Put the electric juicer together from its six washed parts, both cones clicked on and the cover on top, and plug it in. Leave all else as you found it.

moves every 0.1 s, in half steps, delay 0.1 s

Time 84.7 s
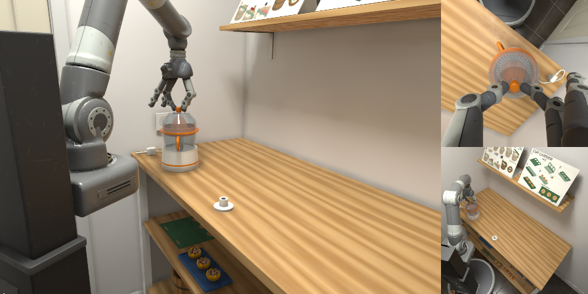C515 R456549572499600500412499548024t500475676i530608670m500523678r470595676e430451481

Rt500496500i500512491r500517490
Ri500509493m500501500r500516489
R500496500t500496500i500506494m500504500r500512490
R500480500t500488500m500512500r500511491
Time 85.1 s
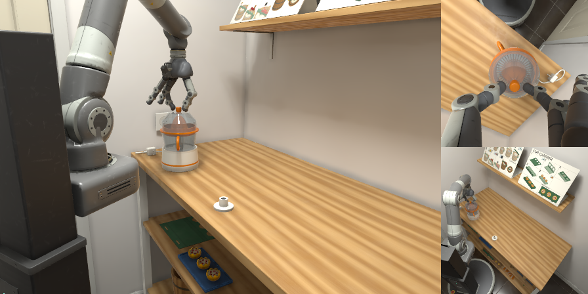C515 R456548572499600500412499548034t500471676i530621661m500528678r470616664e430451481

R498464502500498500500t500486500i500503497m500514500
R492458511500490502500
R482462529499482504500e496506518
R467482553499474506500
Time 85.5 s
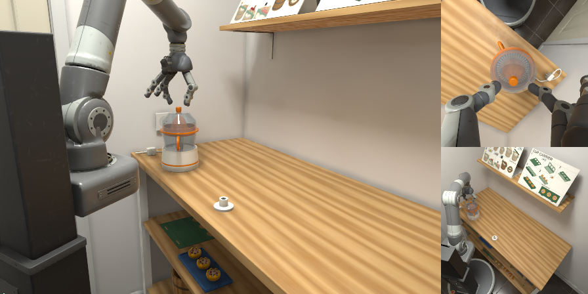C515 R455541574498600501410498543059t500458676i530624657m500541678r470624657e429451482

R453504570499468506500
R451522574499466506500
R449536571499466506500
R451550562501466506500
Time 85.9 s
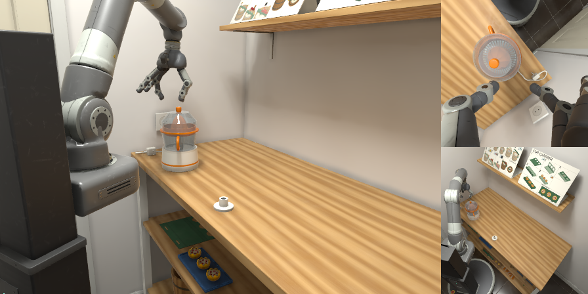C515 R445542589494600498402494520062t500457676i530624657m500542678r470624657e431459496

R453562554500466508500
R459570543500466508500
R460578537501466506500
R460580535503466507500
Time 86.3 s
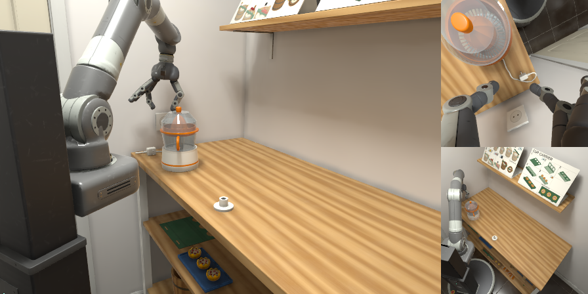C515 R435555599489599495401489497062t500457676i530624657m500542678r470624657e433466506

R461580533503466507500
R463580533501468506500
R463578533500468508500
R463578533500466508500
